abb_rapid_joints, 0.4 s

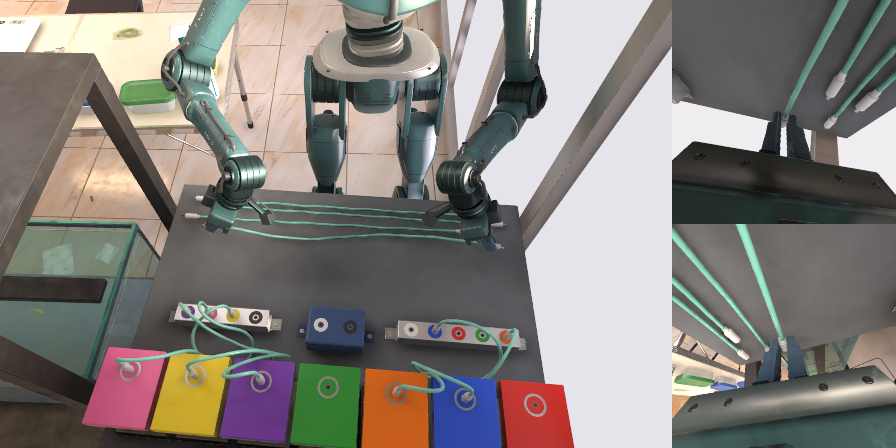R joints 13 40 -31 101 15 -108 -53, 375 -377 49, -4 -49 -87, 99 -16 4, 10. L joints 19 15 -39 93 -8 -107 -69, 437 215 46, 18 49 -85, -97 21 -9, 9. Torso joints 481. Base. Camera 907 -117 881, -53 1 -85, 3 100 -1
T_ROB_R: MoveAbsJ [12.6,39.6,-31.1,101.5,15.5,-107.8,-53.3], vmax, fine, tool0;
T_ROB_R: g_MoveTo 9.9;
T_ROB_L: MoveAbsJ [19.1,14.9,-39.5,93.4,-7.9,-107.5,-68.9], vmax, fine, tool0;
T_ROB_L: g_MoveTo 9.4;
Set_torso [480.7];
Set_base [0.0,0.0,0.0];

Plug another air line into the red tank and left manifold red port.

T_ROB_R: MoveAbsJ [23.0,34.7,-22.7,97.4,22.4,-109.8,-55.3], vmax, fine, tool0;
T_ROB_R: g_MoveTo 0.4;
T_ROB_L: MoveAbsJ [22.7,10.9,-30.1,94.5,-4.1,-106.8,-62.5], vmax, fine, tool0;
T_ROB_L: g_MoveTo 0.0;
Set_base [-0.1,0.1,0.0];
